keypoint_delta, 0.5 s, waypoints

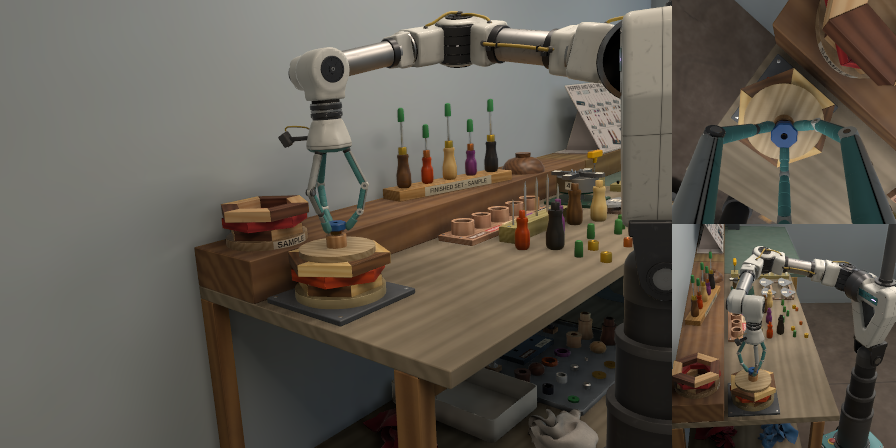R -21 252 1125, 0 100 0, 60 0 80, 33, tips 0 -22 199, 19 11 199, -21 13 199. Base. Camera 403, -2 22 98, 100 7 0

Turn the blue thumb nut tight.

R502500500496500555504500445t500532487i460477480m538475481 B500500500
